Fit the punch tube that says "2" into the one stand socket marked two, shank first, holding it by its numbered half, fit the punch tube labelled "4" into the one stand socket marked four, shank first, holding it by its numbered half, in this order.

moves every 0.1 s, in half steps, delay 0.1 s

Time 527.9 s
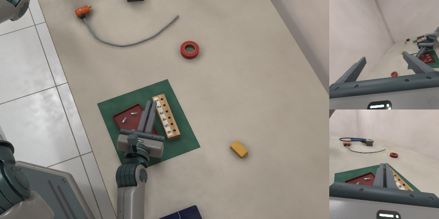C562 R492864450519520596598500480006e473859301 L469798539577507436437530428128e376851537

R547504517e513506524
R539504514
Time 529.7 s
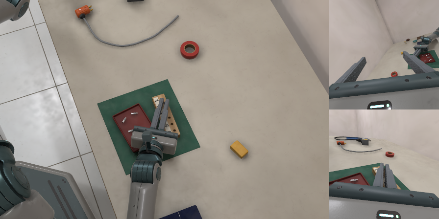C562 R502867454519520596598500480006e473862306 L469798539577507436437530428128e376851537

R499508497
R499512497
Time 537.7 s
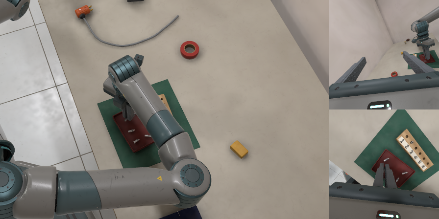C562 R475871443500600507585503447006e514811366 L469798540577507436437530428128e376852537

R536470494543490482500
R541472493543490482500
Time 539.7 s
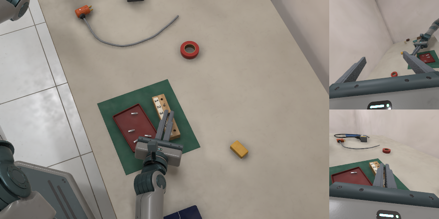C562 R505865443520524595598501479006e484841294 L469798539577507436437530428128e376851537

hold
R500498500503500499500
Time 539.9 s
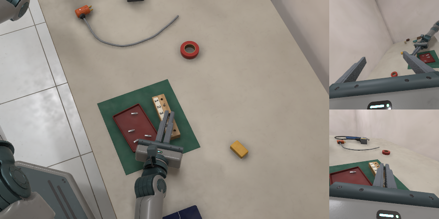C562 R506865442520520596598500480006e480845294 L470798539577507436437530428128e376851537

hold
R498498499
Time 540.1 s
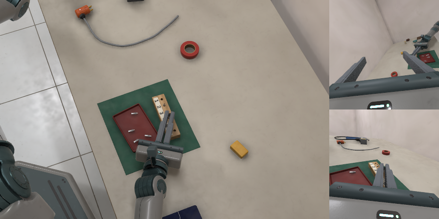C562 R506866442520519596598500480006e479846294 L470798539577507436437530428128e376851537

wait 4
R497498501
hold
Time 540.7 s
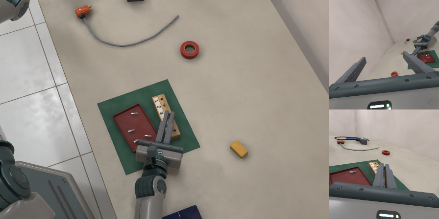C562 R506866442520519596598500480006e479846294 L469798539577507436437530428128e376851537

hold
hold
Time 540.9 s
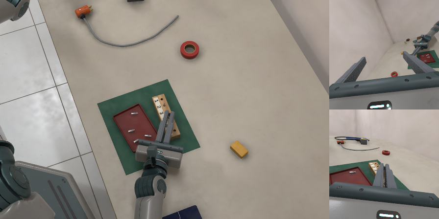C562 R506866443520519596598500480006e479846294 L469798539577507436437530428128e376851537

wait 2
R498500499
R498502499e495510502
R498504499e492512504
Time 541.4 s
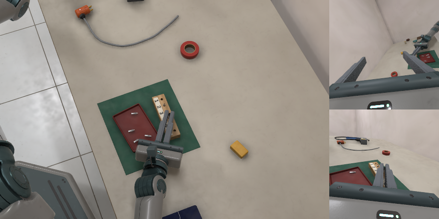C562 R506866443520519596598500480006e479846294 L469798539577507436437530428128e376851537

R498506499e492512504
R498506499e494510504
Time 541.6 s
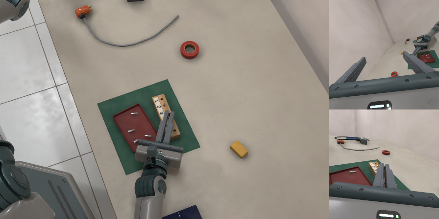C562 R506866443520519596598500480006e479847294 L470798539577507436437530428128e376852537

R498506499e494510504
R498506499e492512504
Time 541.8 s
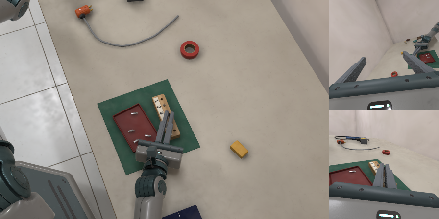C562 R506867443520519596598500480006e478848294 L469798539577507436437530428128e376851537

R499510497e492510504
R497512497e492510504
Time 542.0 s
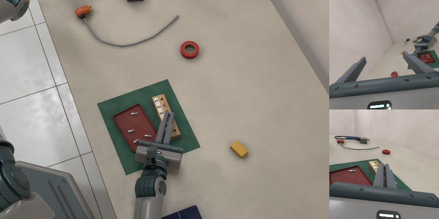C562 R506867443520519596598500480006e477849294 L470798539577507436437530428128e376851537

R497512497e495508502
Re499504502
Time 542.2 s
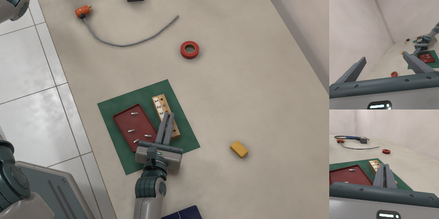C562 R506868443520519596598500480006e476850295 L469798539577507436437530428128e376851537

hold
hold
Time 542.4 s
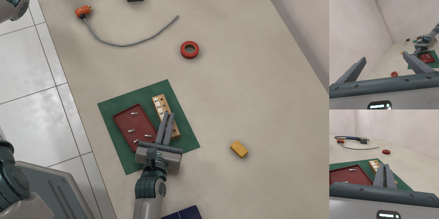C562 R505868443520518596598500480006e476851294 L469798539577507436437530428128e376851537

hold
R498508499
hold
R498512499e499504504
R499514497e496508505
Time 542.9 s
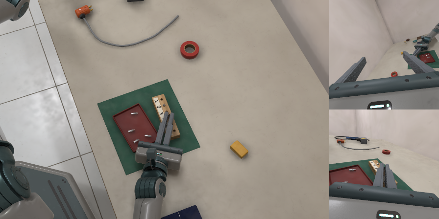C562 R505868443520518596598500480006e476851295 L469798539577507436437530428128e376851537

Re497506503
hold
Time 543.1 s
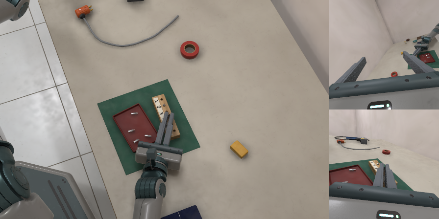C562 R505868443520517596598500480006e475852295 L469798539577507436437530428128e376851537

hold
R498514499
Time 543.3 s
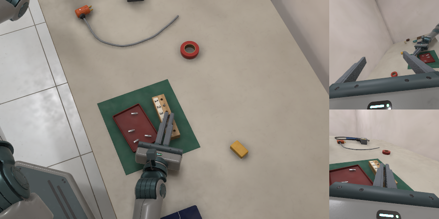C562 R505868443520517597598500480006e475852295 L469798539577507436437530428128e376851537

hold
hold
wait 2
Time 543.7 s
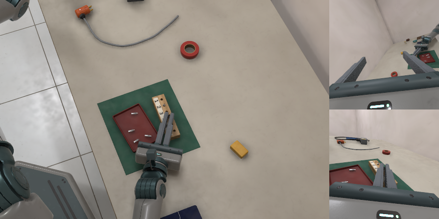C562 R505868443520517597598500480006e474852295 L469798539577507436437530428128e376851537

hold
R499510497497500501500
R499506497499500502500
R499504497502500501500e493508502
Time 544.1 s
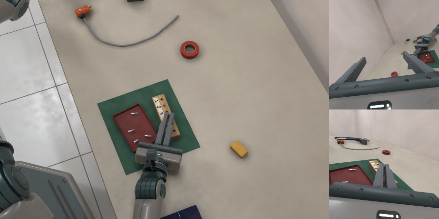C562 R505868443520516597598500480006e474852295 L469798539577507436437530428128e376851537

Re491510501
hold
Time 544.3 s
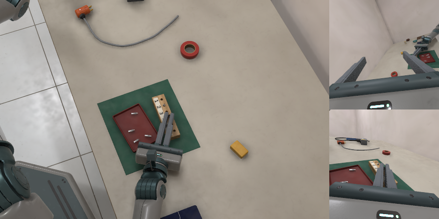C562 R505868443520516597598500480006e474853294 L469798540577507436437530428128e376851537

R499506497500500500500
hold
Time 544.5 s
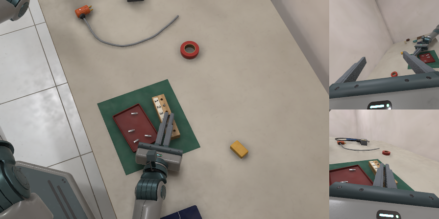C562 R505868443520515597598500480006e473854295 L469798539577507436437530428128e376851537

hold
hold
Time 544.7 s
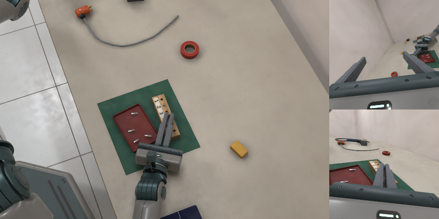C562 R505868443520514597598500480006e473854294 L469798539577507436437530428128e376851537

R498498499500500500500
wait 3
R498498499500500500510
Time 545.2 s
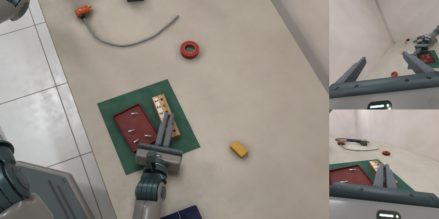C562 R505868443520514597598500480006e472854294 L470798539577507436437530428128e376851537

R498498499500500500509
hold
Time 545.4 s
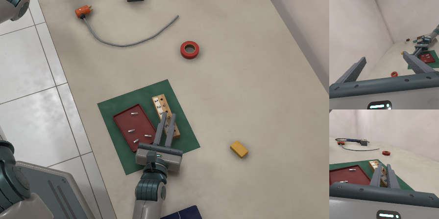C562 R505868443520514597598500480016e472854294 L470798539577507436437530428128e376851537

R499500497497500501500
R499502497493500502500
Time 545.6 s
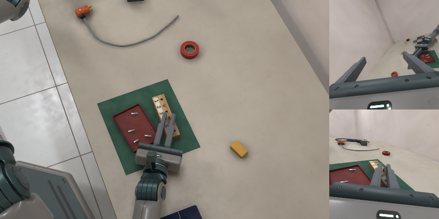C562 R505868443520514597598500480015e472854294 L470798539577507436437530428128e376851537

R499502497
hold
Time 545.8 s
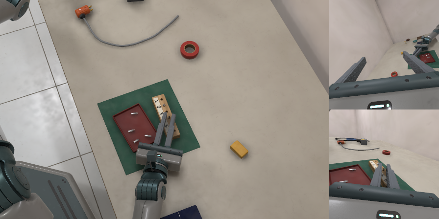C562 R505869442520515597598500480015e473854294 L469798539577507436437530428128e376851537

hold
R498500499498500499500
hold
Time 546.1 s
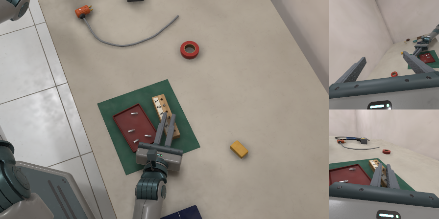C562 R505869442520517597598500480015e473853294 L469798539577507436437530428128e376851537

hold
R498498499
